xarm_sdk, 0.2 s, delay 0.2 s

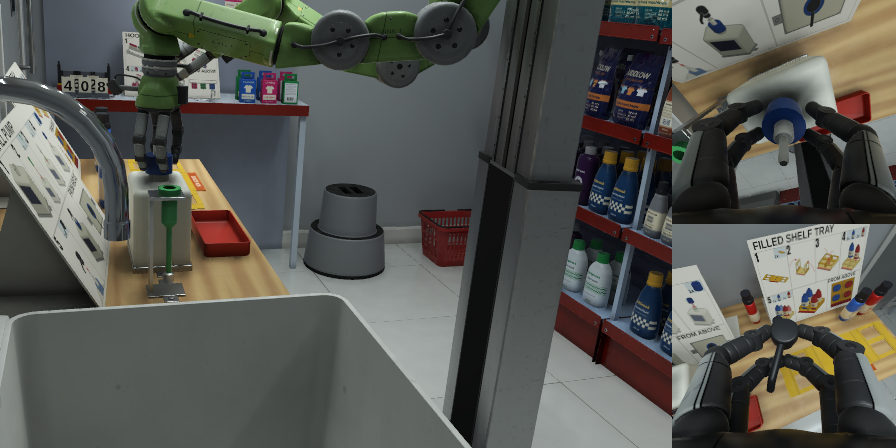R 621 -219 311, 76 -13 -63, -17 -98 0, 23, tips 19 -19 146, 18 21 146, -18 5 141, -18 -5 141. L 628 92 188, 0 0 -100, -22 -97 0, 46, tips 18 31 147, 18 -31 147, -18 -31 147, -18 31 146. Base. Camera 538 1360 490, -18 -94 -31, -98 16 8
right.set_servo_cartesian([620.8, -219.1, 310.9, 180.0, -51.0, -9.9])
right.set_gripper_position(157)
right.move_thumb(18.6, -18.6, 146.2)
right.move_index(18.4, 20.7, 146.2)
right.move_middle(-18.4, 4.7, 140.8)
right.move_ring(-18.4, -4.7, 140.8)
left.set_servo_cartesian([628.4, 91.8, 187.7, -179.8, 0.0, -12.9])
left.set_gripper_position(311)
left.move_thumb(18.0, 31.1, 146.5)
left.move_index(18.4, -31.1, 146.7)
left.move_middle(-18.4, -31.2, 146.9)
left.move_ring(-18.4, 31.5, 146.1)
base.move(0.0, 0.0, 0.0)

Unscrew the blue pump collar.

right.set_servo_cartesian([620.8, -218.8, 310.9, 180.0, -50.9, -10.0])
right.set_gripper_position(56)
right.move_thumb(18.5, 17.6, 125.6)
right.move_index(20.4, -29.3, 111.7)
right.move_middle(-18.4, -25.8, 119.4)
right.move_ring(-18.4, 25.9, 119.4)
left.set_servo_cartesian([629.1, 91.3, 188.4, -179.8, 0.2, -34.0])
left.set_gripper_position(210)
left.move_thumb(18.0, 22.8, 146.5)
left.move_index(18.4, -23.0, 146.7)
left.move_middle(-18.4, -22.6, 146.8)
left.move_ring(-18.4, 22.5, 146.9)
base.move(0.0, -0.1, 0.0)
